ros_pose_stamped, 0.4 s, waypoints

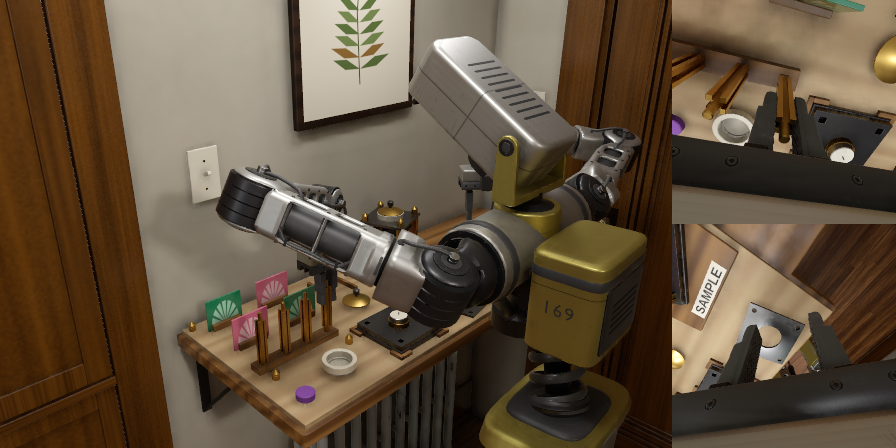R 320 -340 183, 0 0 -100, -71 -70 0, 48. L 412 92 107, 1 0 -100, -5 -100 0, 16. Base. Camera -369 841 702, 66 -66 -37, -71 -70 -2
right_pose: {position: {x: 0.3195, y: -0.3396, z: 0.1832}, orientation: {x: 0.923, y: -0.386, z: 0.001, w: 0.001}}
right_gripper: {position: 0.0483}
left_pose: {position: {x: 0.4117, y: 0.0920, z: 0.1070}, orientation: {x: -1.000, y: 0.025, z: -0.004, w: 0.002}}
left_gripper: {position: 0.0158}
base: {forward: 0.0000, left: 0.0000, turn_left: 0.000}

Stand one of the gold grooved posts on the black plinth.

right_pose: {position: {x: 0.3192, y: -0.3397, z: 0.1833}, orientation: {x: 0.923, y: -0.386, z: 0.002, w: 0.001}}
left_pose: {position: {x: 0.3686, y: 0.0461, z: 0.1536}, orientation: {x: -1.000, y: 0.025, z: -0.004, w: 0.002}}
left_gripper: {position: 0.0097}
base: {forward: -0.0002, left: 0.0000, turn_left: 0.000}
